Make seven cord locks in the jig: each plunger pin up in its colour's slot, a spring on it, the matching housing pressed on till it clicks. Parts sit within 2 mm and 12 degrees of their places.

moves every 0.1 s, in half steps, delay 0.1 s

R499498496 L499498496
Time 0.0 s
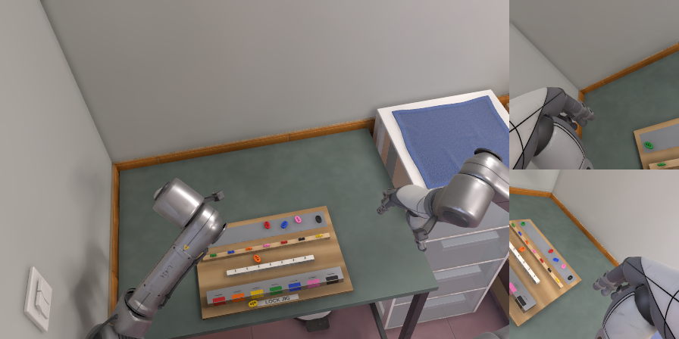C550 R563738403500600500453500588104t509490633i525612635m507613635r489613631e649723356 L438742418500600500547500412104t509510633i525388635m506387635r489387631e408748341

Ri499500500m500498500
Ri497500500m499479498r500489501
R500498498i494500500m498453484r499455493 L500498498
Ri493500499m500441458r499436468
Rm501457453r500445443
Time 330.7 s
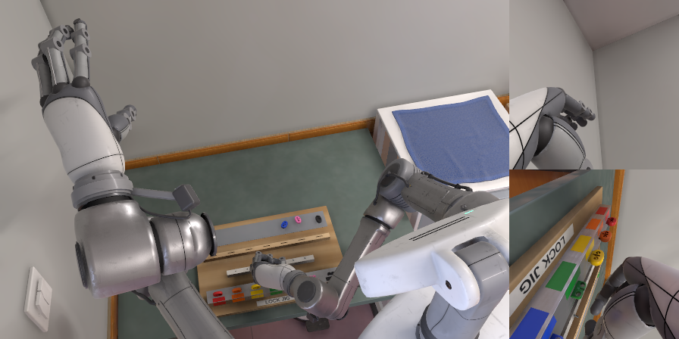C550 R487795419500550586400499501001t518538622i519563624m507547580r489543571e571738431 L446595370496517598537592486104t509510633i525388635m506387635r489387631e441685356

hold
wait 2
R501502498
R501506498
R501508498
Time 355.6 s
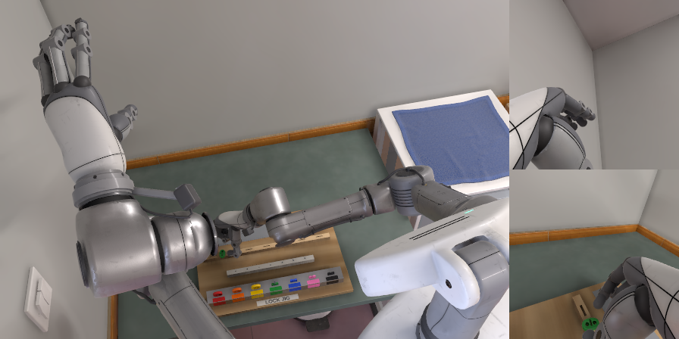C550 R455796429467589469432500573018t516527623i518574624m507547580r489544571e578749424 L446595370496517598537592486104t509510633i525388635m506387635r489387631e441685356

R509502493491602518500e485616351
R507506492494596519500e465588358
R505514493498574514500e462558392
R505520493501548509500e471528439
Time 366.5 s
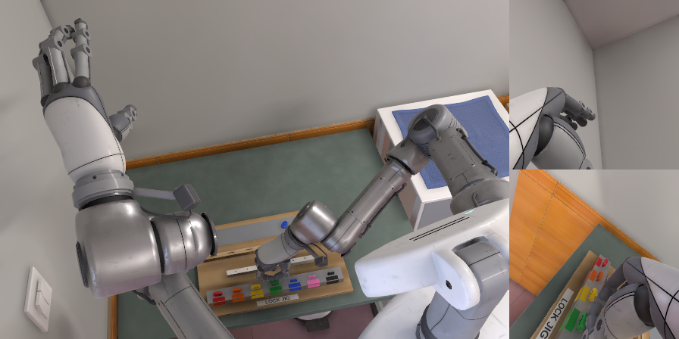C550 R490793404500600500401500484000t519544621i520558623m507547572r489544564e588711447 L446595370496517598537592486104t509510633i525388635m506387635r489387631e441685356

R500506496m500500501
R502506496r500500501
R501506498r500500501
R501508498
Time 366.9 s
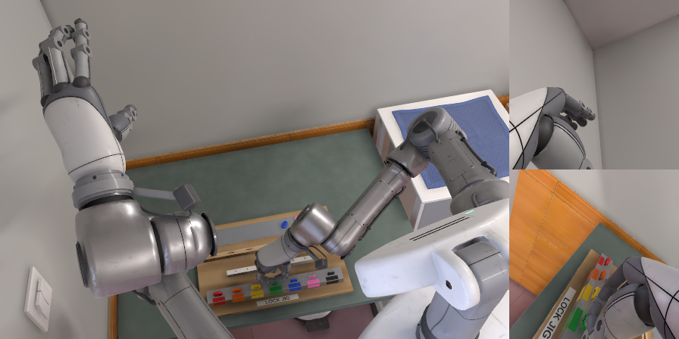C550 R490794404500600500401500484000t519544622i520557623m507547573r489545564e588712446 L446595370496517598537592486104t509510633i525388635m506387635r489387631e441685356

R501510498i500499500
R503514499t502510496i501491496
R503516499t504518492i503484491m500500499r500500499
R503520499t504521491i504481489m500501497r500501498
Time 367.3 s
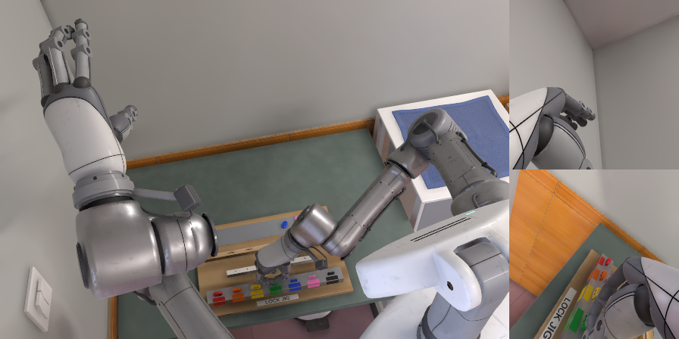C550 R490795404499600500401499483000t519545621i520556621m507547573r489545565e588713446 L446595370496517598537592486104t509510633i525388635m506387635r489387631e441685356

R504522500m500500497r500501497
R504524500t503517493i503484492m500500497r500501497
Rt503516494i503485493m500501498
Rt499498503i499501504m499500510r500498509
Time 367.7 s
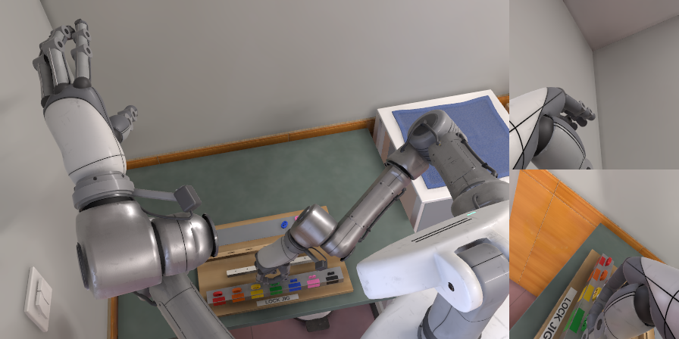C550 R489795404499600500401499483000t519545620i520555620m507547570r489546562e587714446 L446595370496517598537592486104t509510633i525388635m506387635r489387631e441685356

Rt500499503
Ri500500503
hold
R508514501t500501502m500500501
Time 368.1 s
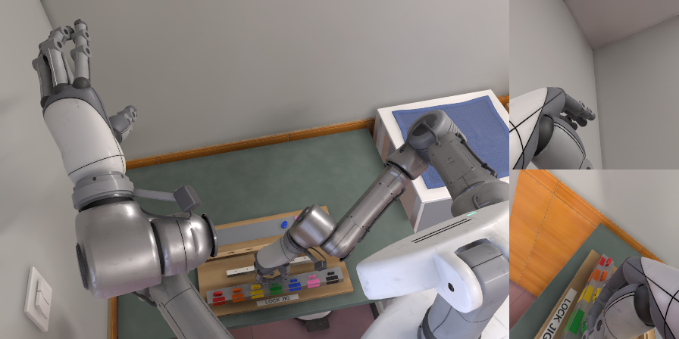C550 R489795404499600500401499483000t519544620i520555621m506547580r489544571e587714446 L446595370496517598537592486104t509510633i525388635m506387635r489387631e441685356

R508504501t499495502i498507503
R506490502503500499500t499494501i498508502
R505478504510502502500t499494501i498508502
R507478509528504505500i499506501
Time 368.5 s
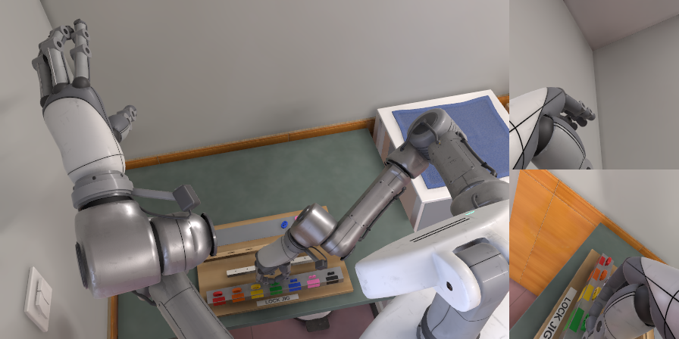C550 R490794404500600501401500484000t518540622i519561624m507547580r489544571e588712446 L446595371496517598537592486104t509510633i525388635m506387635r489387631e441685356

R511492515547508506500i500502500
R512502522566510508500e485552479
R511508531579512508500i500499500e471564471
R512512535586514507500e459572464
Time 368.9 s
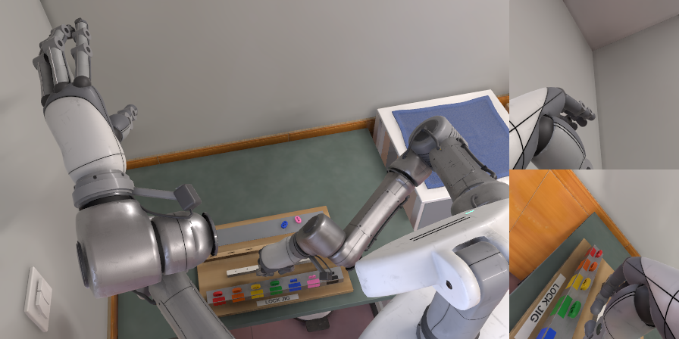C550 R492792410496593537401500490002t518538622i519564624m507547580r489544571e587722443 L446595370496517598537592486104t509510633i525388635m506387635r489387631e441685356

R512514533585514504500e449572460
R510514528575512502500e451560462
R509514521558510500500e461546469
R505512513537506500500
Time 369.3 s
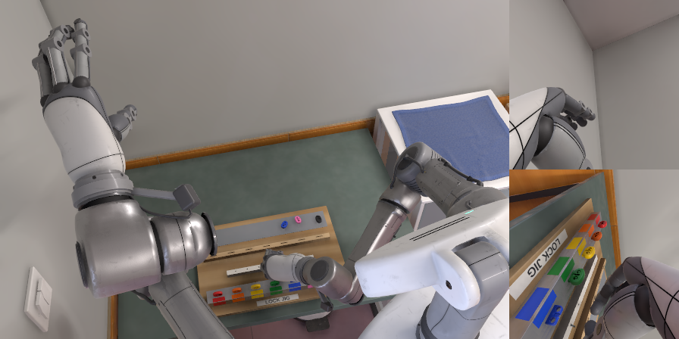C550 R494794419499560580400500499002t518538622i519564624m507547580r489544571e578734435 L446595370496517598537592486104t509510633i525388635m506387635r489387631e441685356

R503510503517502500500
R502508501
hold
hold
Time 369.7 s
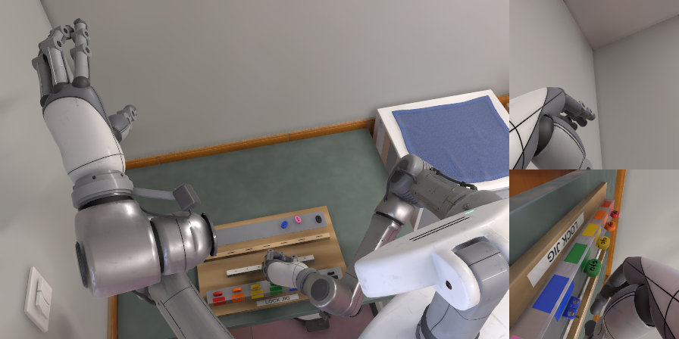C550 R495796421500550587400500501002t518538622i519564624m507547580r489544571e577736434 L446595370496517598537592486104t509510633i525388635m506387635r489387631e441685356

hold
R501502498
R501506498
R501508498
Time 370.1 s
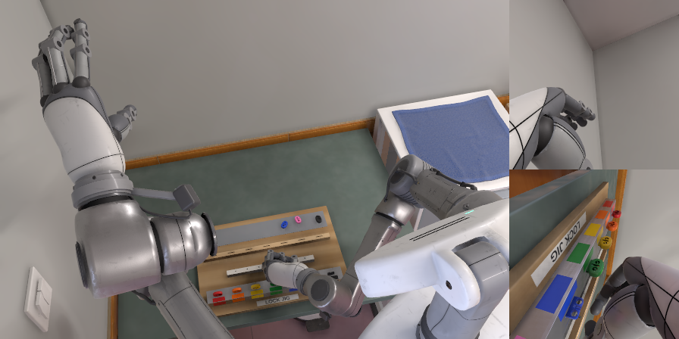C550 R495796421500550587400500501002t518538622i519564624m507547580r489544571e577737433 L446595370496517598537592486104t509510633i525388635m506387635r489387631e441685356

R502508496
R502508496
R501508498
R501506498
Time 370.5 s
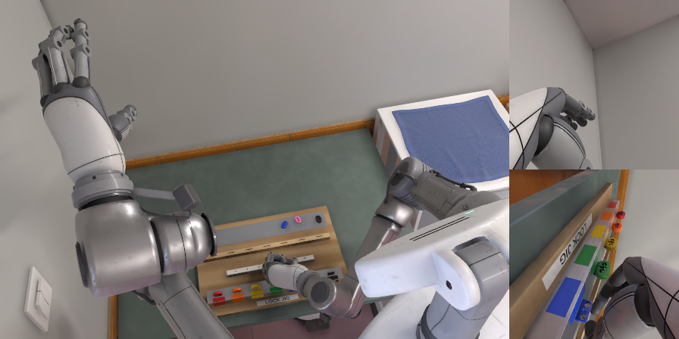C550 R495798421500550587400500501002t518538622i519564624m507547580r489544571e577738433 L446595370496517598537592486104t509510633i525388635m506387635r489387631e441685356

R501504498
R501502498
R501502498
hold
